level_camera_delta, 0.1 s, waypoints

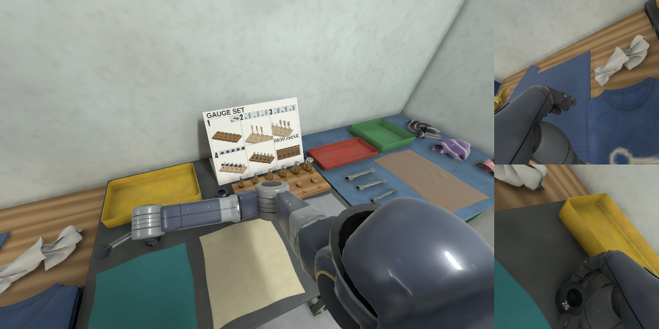R -307 585 303, 0 100 -1, -68 1 73, 40, tips 15 19 124, 23 74 125, 6 74 125, -10 41 58, -21 40 53. L -555 378 -52, 0 100 0, 72 0 -69, 96, tips 15 12 123, 21 -106 124, 4 -106 125, -13 -107 122, -28 -104 102. Base. Head -34 41. Camera 600, 0 66 75, 100 0 0

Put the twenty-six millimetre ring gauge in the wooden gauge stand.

R500485500501501500485t502528493i498486497m500486496r500501498l500501498 L501500500500500502500 B500499500
